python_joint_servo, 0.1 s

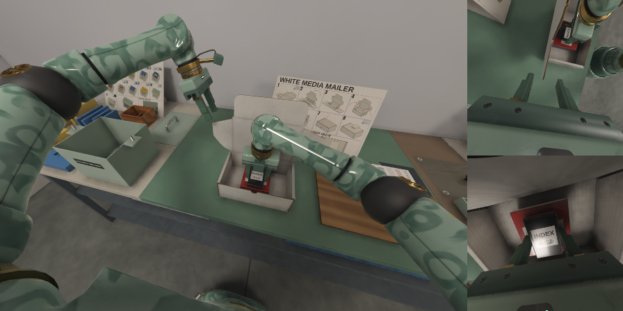R joints 75 3 -75 74 105 -118 106, 500 23 911, 0 1 -100, 0 -100 -1, 55. L joints 104 38 -86 71 144 -107 -21, 579 209 1097, -1 -35 -94, -100 -1 1, 45. Torso joints 330. Base. Head 14 46. Camera 148 20 1368, 68 17 -72, 25 -97 0
right.servo_j([1.316, 0.059, -1.309, 1.291, 1.829, -2.053, 1.844])
right.gripper.move(0.055)
left.servo_j([1.822, 0.669, -1.507, 1.243, 2.510, -1.871, -0.366])
left.gripper.move(0.045)
torso.move(0.330)
base.move(0.000, 0.000, 0.000)
head.move(0.251, 0.798)

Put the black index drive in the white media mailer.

right.servo_j([1.316, 0.059, -1.309, 1.292, 1.832, -2.054, 1.846])
right.gripper.move(0.079)
left.servo_j([1.822, 0.668, -1.507, 1.242, 2.510, -1.871, -0.366])
head.move(0.249, 0.799)
